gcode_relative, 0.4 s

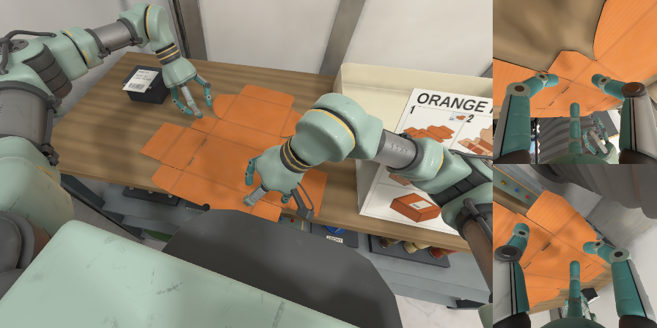R 316 80 925, -8 42 -91, -24 88 42, 70, tips 0 -82 147, 20 12 147, -20 12 147. L 537 328 906, -14 -42 -90, 90 -42 6, 59, tips 0 38 147, 32 -18 146, -32 -19 146. Base. Head 19 55. Camera 94 25 1363, 54 18 -83, 32 -95 0

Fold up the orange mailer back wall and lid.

T1 G91 G1 X37.6 Y11.5 Z-4.8 A-2.6 B-2.7 C1.4 S45.0
T1 M100 (thumb) 0.0 10.8 -0.1
T1 M100 (index) -4.3 -2.9 0.4
T1 M100 (middle) 4.3 -2.9 0.5
T2 G91 G1 X13.9 Y0.6 Z-0.6 A-2.9 B5.2 C10.5 S59.2
